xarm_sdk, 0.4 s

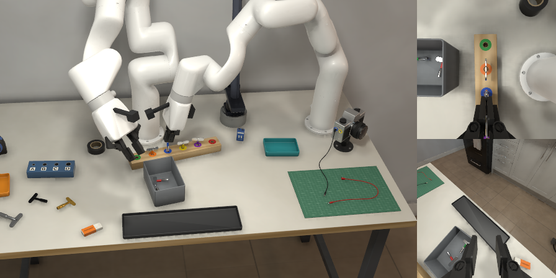R 449 -387 250, 49 50 -71, 70 -71 -1, 30. L 196 -259 98, 6 -25 -97, -98 -21 0, 2. Camera 1741 -402 1309, -77 14 -62, 14 99 4
right.set_servo_cartesian([448.5, -387.5, 249.8, -179.2, -44.6, 44.1])
right.set_gripper_position(287)
left.set_servo_cartesian([196.3, -258.5, 97.9, -179.9, -14.8, -78.1])
left.set_gripper_position(22)

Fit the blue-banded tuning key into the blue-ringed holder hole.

right.set_servo_cartesian([448.7, -387.4, 249.8, -179.2, -44.6, 44.1])
left.set_servo_cartesian([196.6, -258.3, 82.7, -179.9, -14.8, -78.1])
left.set_gripper_position(0)
